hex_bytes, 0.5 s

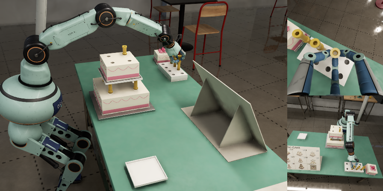R 227 667 1635, 43 78 46, 36 32 -88, 14, tips 0 -17 146, 13 9 146, -11 6 144. Base. Camera 779, 1 50 87, 100 -1 0

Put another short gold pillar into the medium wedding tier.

92B7676077DF81082BFFF80080F8027FB7E17F6800800800800800800
